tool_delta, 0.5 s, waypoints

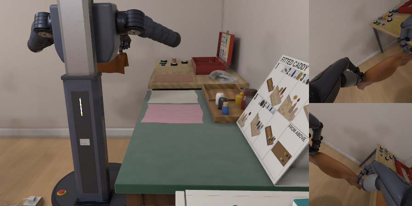R -217 200 1753, -12 99 0, 7 1 100, 0, tips 20 51 122, 18 64 124, 6 45 62, -10 43 56, -22 42 51. L -393 198 1770, 12 99 1, -6 1 -100, 0, tips 13 -44 125, 22 -46 124, 6 -56 127, -10 -43 56, -22 -42 51. Base. Camera 1150, -1 29 96, 100 3 0

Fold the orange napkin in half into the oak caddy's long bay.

R499500500500500500500t499519490i502479492m500500500r500500500l501499501 L501500500t505475490i498509496m500514493r500500500l501501500 B500500443
